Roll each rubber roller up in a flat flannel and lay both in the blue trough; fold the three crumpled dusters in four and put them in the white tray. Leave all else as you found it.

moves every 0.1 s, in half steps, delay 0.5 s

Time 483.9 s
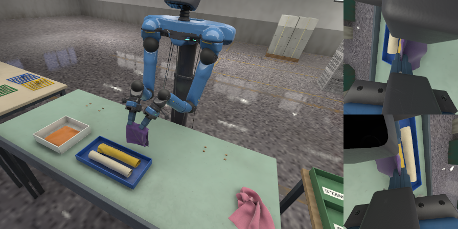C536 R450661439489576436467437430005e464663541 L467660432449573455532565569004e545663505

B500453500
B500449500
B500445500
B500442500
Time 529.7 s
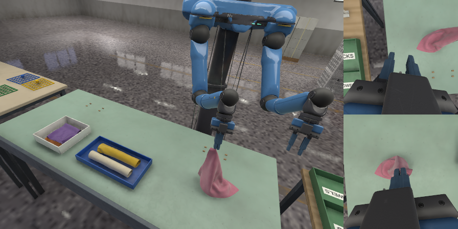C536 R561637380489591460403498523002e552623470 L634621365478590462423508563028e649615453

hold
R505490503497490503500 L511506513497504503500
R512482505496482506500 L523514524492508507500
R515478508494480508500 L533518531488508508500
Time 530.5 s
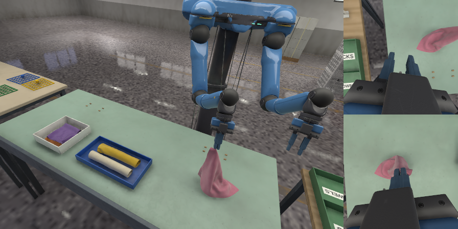C536 R561636380490591459402498520002e552624471 L635622366477589461423508564028e650616454

R519470506491472511500 L541526543483510512500
R520468508490472514500 L542526545482510510500
R521466508490472516500 L542524545482512510500
R521466508490472516500 L539524542482512510500
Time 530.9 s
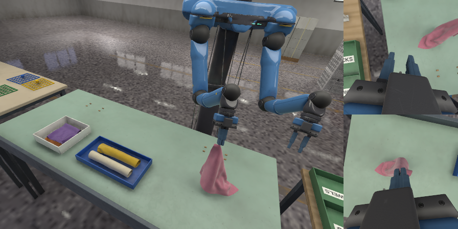C536 R564632381491588454400493506002e553624473 L642626373469584455427509567028e655624466

R520468508490470516500 L535526537484512507500
R520468510488472516500 L529526532485512507500
R520468510488474516500 L523524526488514508503
R520470510490474516500 L517522520489514506500
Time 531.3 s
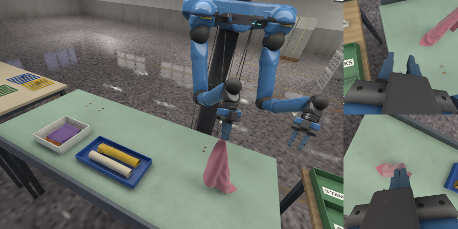C536 R569624382494584445403482482002e554625474 L652632384457573447432513573031e658630481

R520470508491474518500 L509520514491514505500
R520468510491474518500 L501518510494516506500
R521468512489474518500 L496518508496518506500
R521468514490474520500 L490518508496518506500
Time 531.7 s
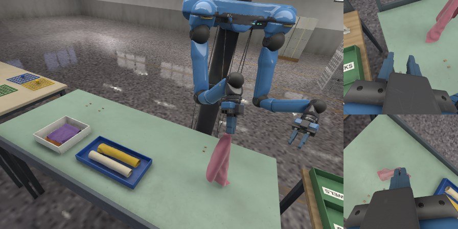C536 R574617384497578438412468464002e556626476 L660637392448563443439519577031e659632492

R522468516490474522500 L487516511496520508500
R523464518488474523500 L483514512495522510500
R523464520488474523500 L481514513494524513500
R523466520488474523500 L479514513492524513500
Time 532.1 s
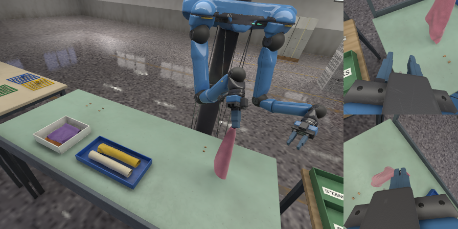C536 R578610387500573432426454450002e557626477 L662642396438556445447522582034e659633494

R523468518490476522500 L479514513492522513500
R522470516490478522500 L479512513492520515500
R520470517490478522500 L481510513492520515500
R518472517490480520500 L481508513492518513500
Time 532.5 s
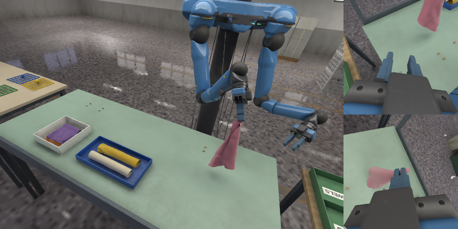C536 R582604390503569427443441442002e560626478 L660646398429551452457522588034e661632492

R518476515491484518500 L483508512491514511500
R514480512492486515500 L486508509493512511500
R509482510494488513500 L490504508495510510500
R506490506 L495502504
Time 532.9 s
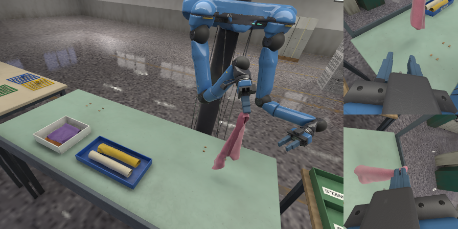C536 R588596394506562422469427439002e563625479 L655649401415539464472524593034e663631489

hold
hold
hold
R500500500501500502500
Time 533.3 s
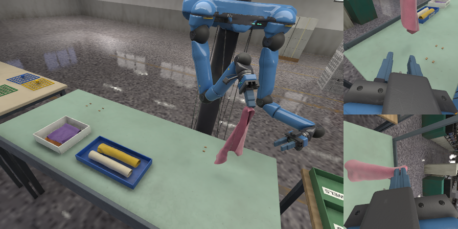C536 R592590398508558419488420442002e565625479 L651651403408528473481528594034e664631487

hold
R500498500 L498500501
hold
hold
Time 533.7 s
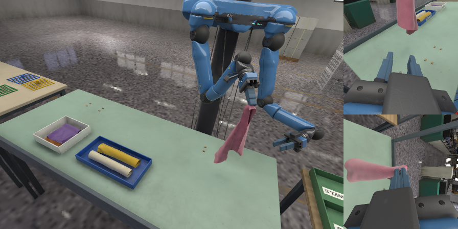C536 R593589398509557418492419442002e565625479 L650651403407526475482528594034e664631487

hold
hold
hold
hold
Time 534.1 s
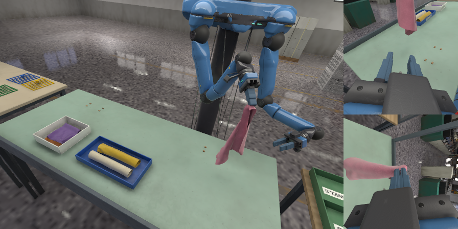C536 R593589398508557419493419442002e566625479 L650651403407526475482528594034e664631487

hold
B499495497
B497488492
B496480486
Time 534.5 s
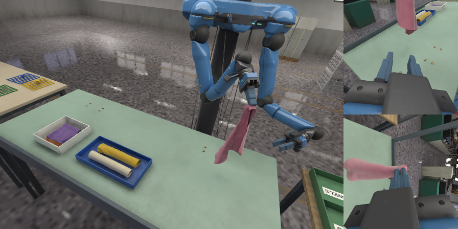C536 R593589398508557419492419442002e566625479 L650651403407526475482528594034e664631487

B494472480
B492464474
B490458470
B489453467
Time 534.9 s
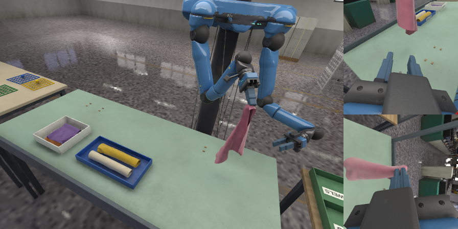C536 R593589398508557419492419442002e565625479 L650652403407526475482528594034e663631487

B488450464
B488448462
B487446460
B487445460
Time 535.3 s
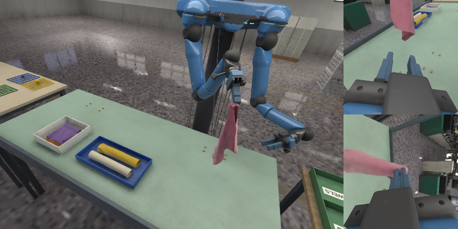C536 R573589402503558418489419443002e550625484 L630652404405526481488528595034e648631486

B487446461
B488448463
B489452466
B490458469
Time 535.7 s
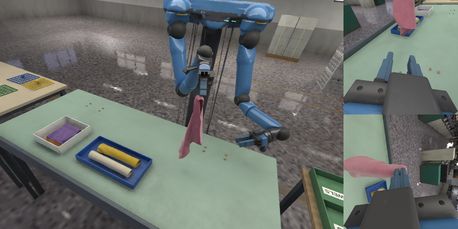C536 R536589412494558418483419444002e524625496 L594652407404526491499528596034e621631487

B491464473
R508500498 B493470478
B496478484
B497486490
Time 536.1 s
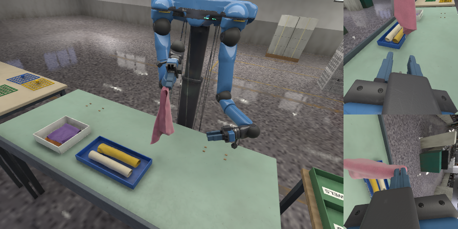C536 R503589425485558420477419446002e496625512 L559652415403526501509528596034e592631492

B499494496
hold
hold
hold
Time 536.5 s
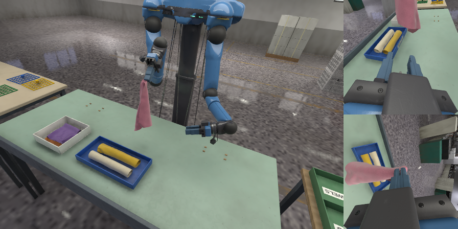C536 R474589441478557421472419449002e479625526 L529651425404526511518528594034e573631497

hold
hold
hold
hold
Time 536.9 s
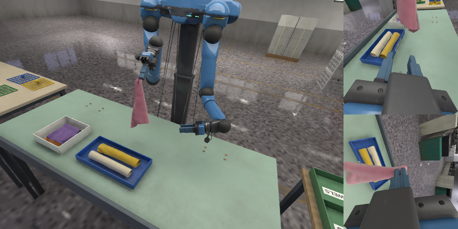C536 R468589444476557422471419449002e475625529 L523651427404526512520528594034e568631498

hold
hold
hold
hold
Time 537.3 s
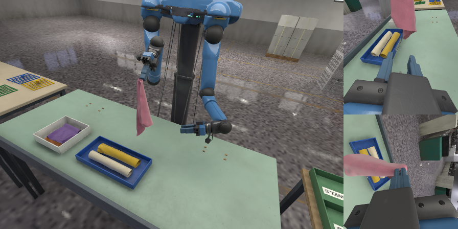C536 R469589444476557422471419449002e475625529 L524651427404526513520528594034e569631498

hold
hold
hold
hold
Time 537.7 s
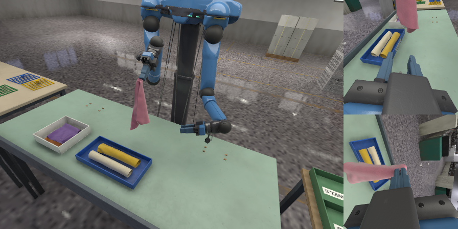C536 R469589444476557422471419449002e475625529 L524651427404526513520528594034e569631498

hold
hold
hold
hold
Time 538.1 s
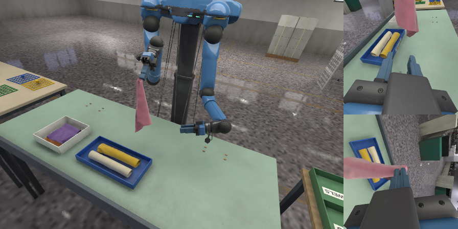C536 R469589444476557422471419449002e475625529 L524651427404526513520528594034e569631498

hold
hold
hold
hold
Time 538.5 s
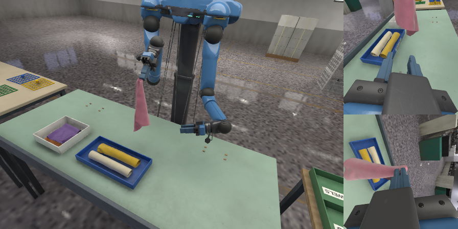C536 R469589444476557422471419449002e475625529 L524652427404526513520528594034e569631498

hold
hold
hold
hold
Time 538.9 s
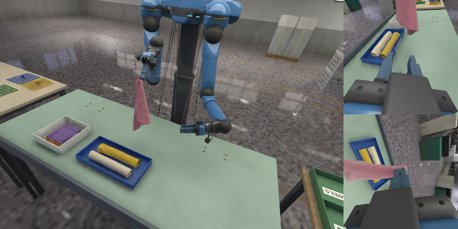C536 R469589444476557422471419449002e475625529 L524651427404526513520528594034e569631498

hold
hold
hold
hold
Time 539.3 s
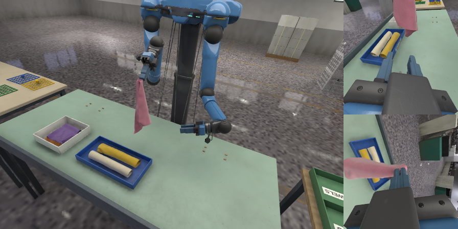C536 R469589444476557422471419449002e475625529 L524651427404526513520528594034e569631498

hold
hold
hold
hold
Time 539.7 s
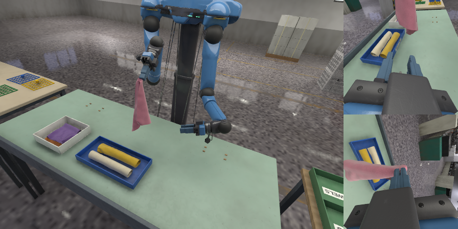C536 R469589444476557422471419449002e475625529 L524651427404526513520528594034e569631498

hold
hold
hold
hold
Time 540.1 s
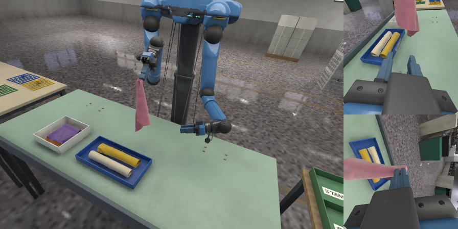C536 R469589444476557422471419449002e475625529 L524651427404526513520528594034e569631498

hold
hold
hold
hold
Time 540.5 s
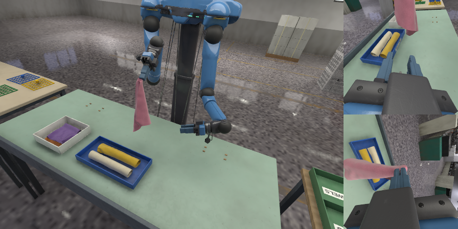C536 R469589444476557422471419449002e475625529 L524651427404526513520528594034e569631498

hold
hold
hold
hold
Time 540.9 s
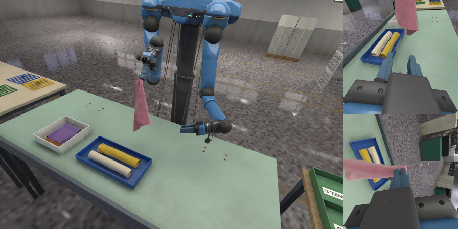C536 R469589444476557422471419449002e475625529 L524651427404526513520528594034e569631498

hold
hold
hold
hold
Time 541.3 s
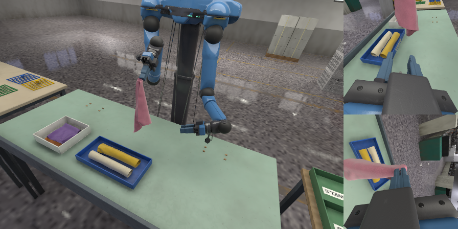C536 R469589444476557422471419449002e475625529 L524651427404526513520528594034e569631498

hold
hold
hold
hold
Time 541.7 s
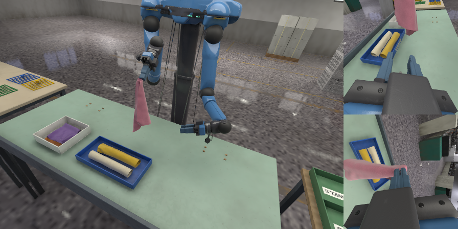C536 R469589444476557422471419449002e475625529 L524651427404526513520528594034e569631498

hold
hold
hold
hold
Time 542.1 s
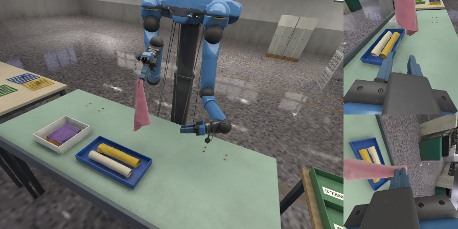C536 R469589444476557422471419449002e475625529 L524651427404526513520528594034e569631498

hold
hold
hold
hold
hold
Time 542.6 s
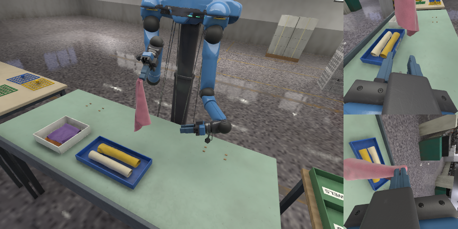C536 R469589444476557422471419449002e475625529 L524651427404526513520528594034e569631498

hold
hold
hold
hold
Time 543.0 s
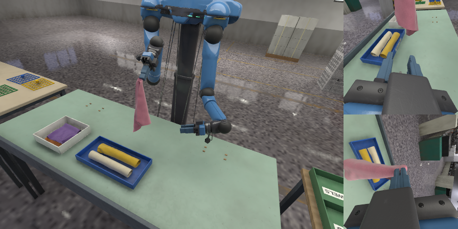C536 R469589444476557422471419449002e475625529 L524651427404526513520528594034e569631498

hold
hold
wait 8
R499500490500504500500 L494502506492498494500
R495502478500506500500 L487506511484494488500
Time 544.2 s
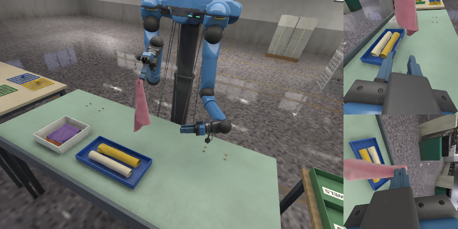C536 R469589444476557422471419449002e475625529 L524651427404526513520528594034e569631498

R491504473500508500500 L483508514481492487500
R491504471500510500500 L482510516479492486500
R491504467500510500500 L481510519475492483500
R491504465500512500500 L479510519475490481500
R493504465499512498500 L478510518473490481500
